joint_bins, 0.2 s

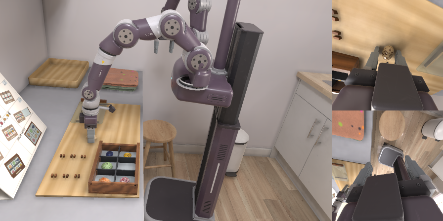R joints 47 5 13 133 0 28 8, 236 -378 1075, 0 0 -100, -83 -56 0, 94. L joints 10 46 48 63 0 21 8, 461 256 824, 1 0 -100, 31 -95 0, 46. Torso joints 800. Base. Camera 118 1144 1488, 3 -88 -47, -99 -10 12

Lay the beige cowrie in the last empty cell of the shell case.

128 128 128 128 128 128 128 255 128 128 128 128 128 128 128 77 128 128 128 128
